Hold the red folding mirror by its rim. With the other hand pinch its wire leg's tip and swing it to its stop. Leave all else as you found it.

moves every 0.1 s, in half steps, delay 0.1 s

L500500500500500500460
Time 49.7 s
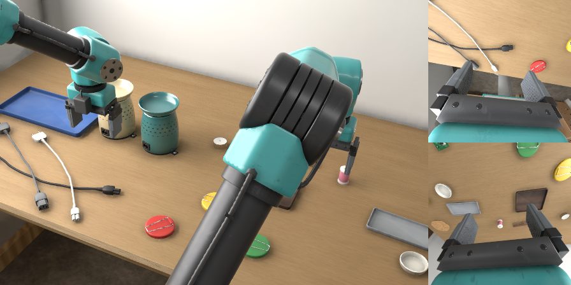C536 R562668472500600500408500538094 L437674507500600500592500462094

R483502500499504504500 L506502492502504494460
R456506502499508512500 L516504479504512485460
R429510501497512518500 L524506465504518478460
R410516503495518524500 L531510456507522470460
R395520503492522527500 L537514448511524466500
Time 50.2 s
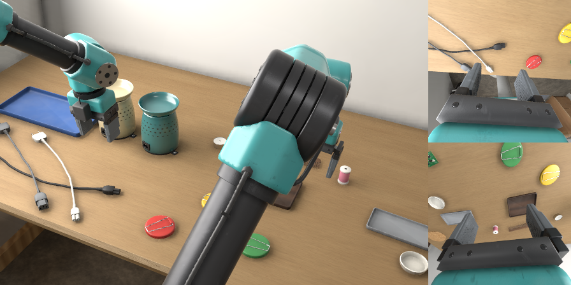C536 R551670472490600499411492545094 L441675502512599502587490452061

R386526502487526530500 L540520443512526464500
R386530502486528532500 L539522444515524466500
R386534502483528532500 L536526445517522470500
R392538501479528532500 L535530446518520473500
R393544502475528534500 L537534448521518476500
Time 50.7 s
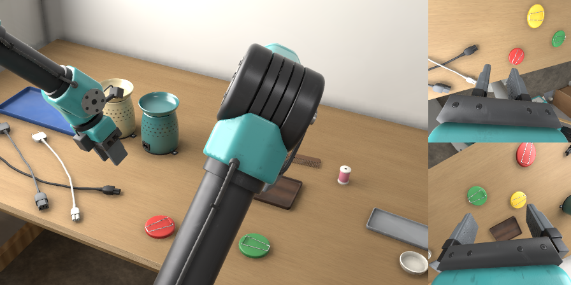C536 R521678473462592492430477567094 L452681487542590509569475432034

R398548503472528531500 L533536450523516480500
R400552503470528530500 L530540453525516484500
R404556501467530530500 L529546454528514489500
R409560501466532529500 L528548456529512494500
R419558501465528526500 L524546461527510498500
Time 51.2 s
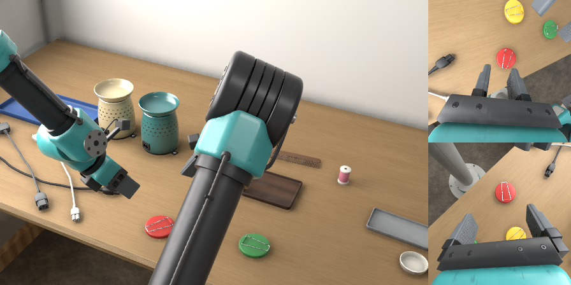C536 R494691473435574483457483589094 L460693474557579522554483418034

R433552502469524522500 L520542467524510501500
R452540501475518516500 L515532476519508502500
R467530500483514512500 L509524484513504502500
R482520501490508507500 L504514491509502502500
hold
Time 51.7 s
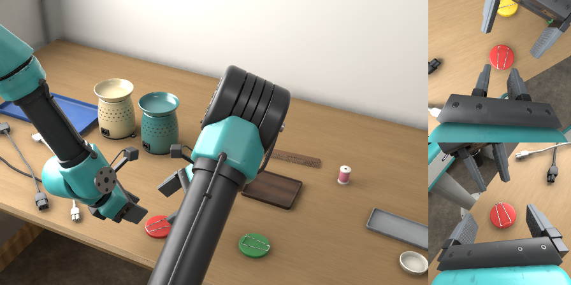C536 R479703473421558480475499597094 L464702467559575532549499413034

L500502500
hold
R500500500 L500500500500500500495
R496506499 L503508500499500502500
R490514497500502503500 L510520500496500505500
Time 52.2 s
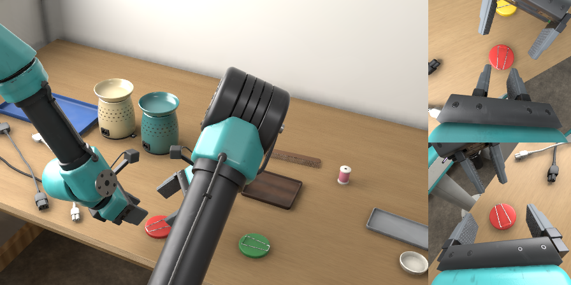C536 R479703474421558480476500597094 L464702467559574532548500412029

R485524496499502504500 L516530502496502509497
R485532496499500504495 L518534503494502511500
R487532498 L515532504494500508500
R490528497499500502500 L512526504495500506500
R494520498499502502495 L509518502497502508500
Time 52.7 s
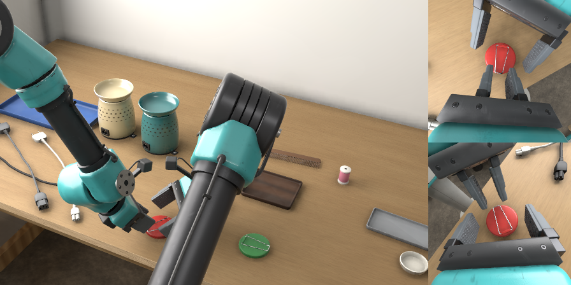C536 R475710473419555480476500597089 L468710468553580529548500412026

R496516499 L506510502
R497508500 L503506502499500502500
hold
R500500500 L500500500
R500500500500500500495
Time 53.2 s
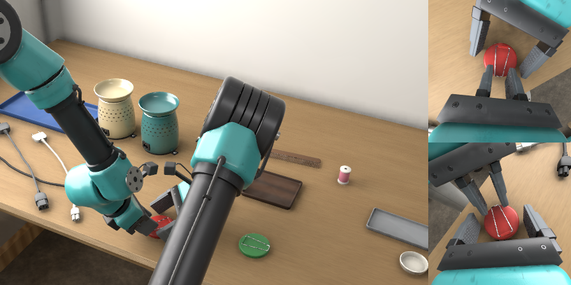C536 R474713473419555481477500597084 L470712468551582527547500412026

hold
R500500500500500500495
hold
R500500500500500500495
hold
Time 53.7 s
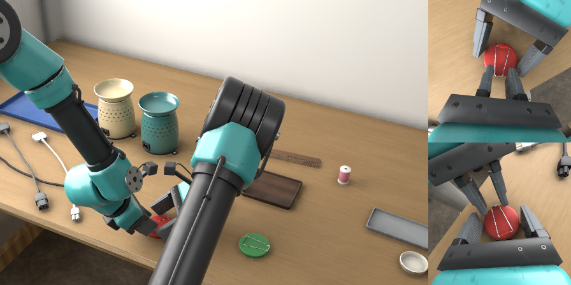C536 R474713473419555481477500597070 L469712468551582527547500412026

R500500500500500500495
hold
R500500500500500500495
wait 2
L504508501
L509514504
L509514504
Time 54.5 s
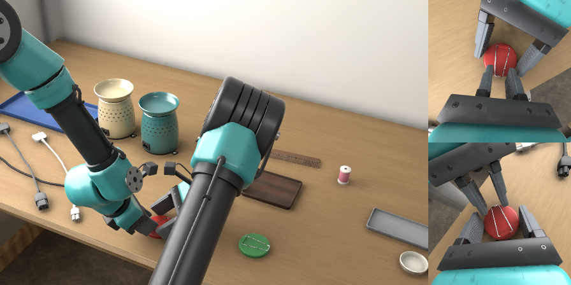C536 R474713473419555481477500597069 L470713468551582527547500412026

L505508504
hold
L502504501
L502504501500500500497
hold
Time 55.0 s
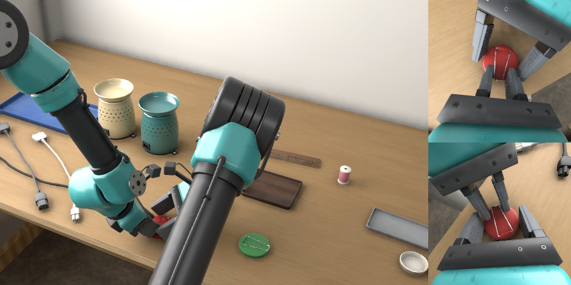C536 R474713473419555481477500597069 L471715469551582527547500412026

L502504501500500500497
hold
L502504501500500500497
hold
L502504501500500500497
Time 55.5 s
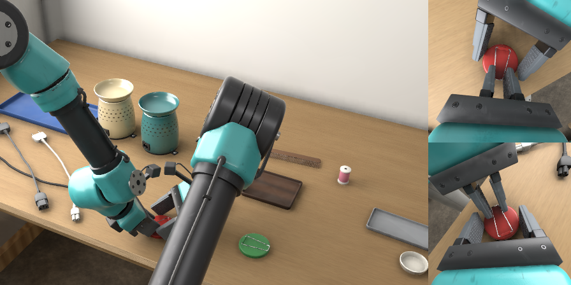C536 R474713473419555481477500597069 L471715469551582527547500412019

hold
L502504501500500500497
hold
L502504501500500500497
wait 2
L502498501
L503494502501500498500
L503488502504500495500
L505484504505500494500
L506478505504500491500
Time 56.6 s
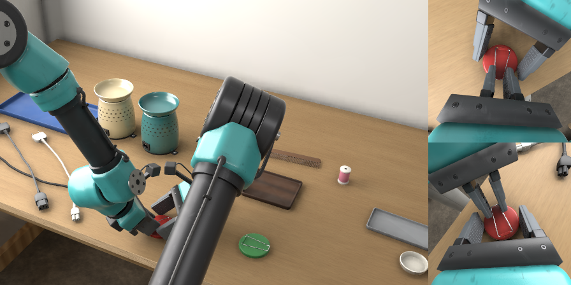C536 R474713473419555481477500597069 L471713469552581528547500412018

L511474506507500488500
L512472507508500486500
L516472509508500486500
L517474510507500488500
L519476512508500486500
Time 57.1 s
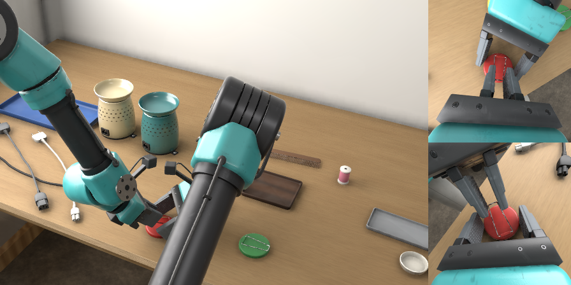C536 R475713473419555481477500597069 L473707470559574531547500412018

L520480510507500488500
L520484510506500489500
L516488509504500491500
L512494507505500494500
L506496505504500495500
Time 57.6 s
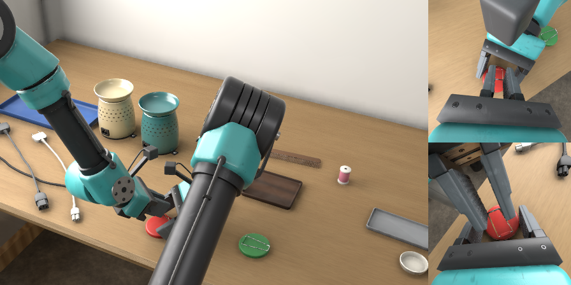C536 R474713473419555481477500597069 L478702472566566535547499412018

hold
hold
L502500501
L502500501500500500508
hold
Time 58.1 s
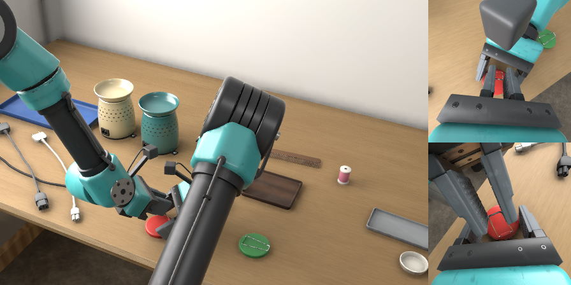C536 R474713473419555481477500597069 L478701473568564536547500412018

hold
hold
R500500500500500503525 L500500500500500500540
L497496498501500498540
R500500500500500500500 L492492497501500498540
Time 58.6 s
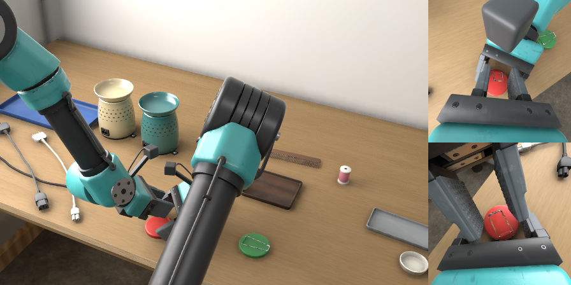C536 R474713472418554481477500597078 L478702473568564536547500412039

L488486493502500497540
R502498501 L483480490502500497540
R507488500501500498500 L477474488504500495532
R515474504501500496500 L472470487503500492500
R522460507500500493500 L472470484503500492500
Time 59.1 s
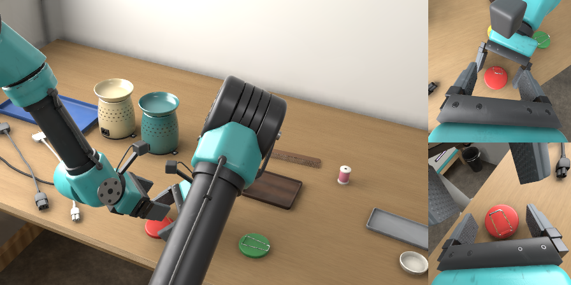C536 R475712473419555481477500597094 L474696470570561537547500412084

R527452508500500493500 L472468484505500494500
R534444508503500492500 L475472486504500495500
R537444508503500492500 L478476489502500494500
R537450508502500491500 L482480491
R528462506500500493500 L488486493502500497500
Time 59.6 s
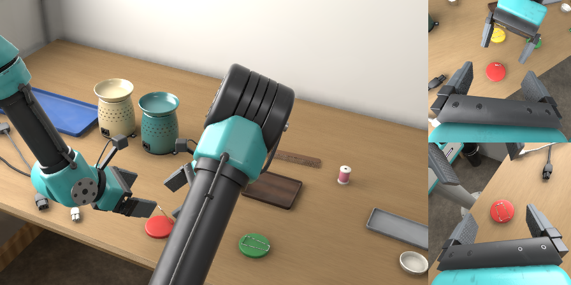C536 R484698475423561482477500597094 L467689467574555539547500412094

R515480504
R505494504 L498498499
hold
hold
hold
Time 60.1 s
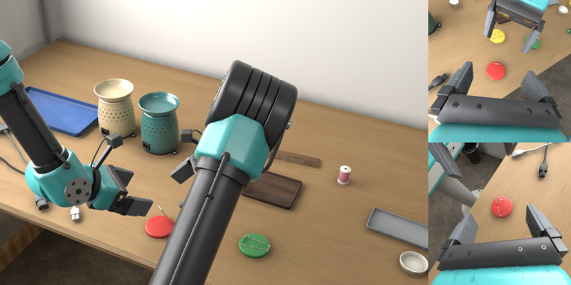C536 R487694476424563482477500597094 L466687466574554539547500412094

hold
hold
hold
hold
hold
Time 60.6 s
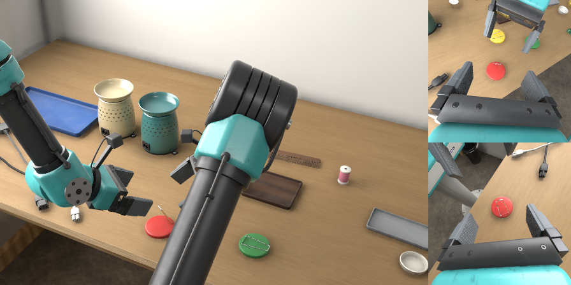C536 R487694476424563482477500597094 L466687466574554539547500412094

hold
hold
hold
hold
hold
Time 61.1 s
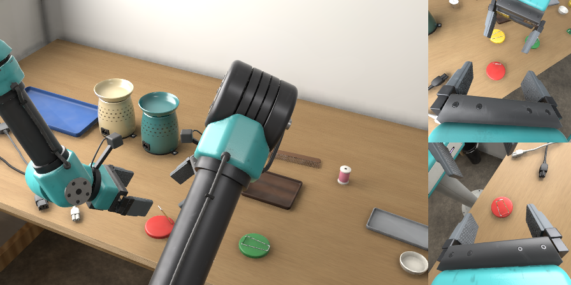C536 R487694476424563482477500597094 L466687466574554539547500412094

done
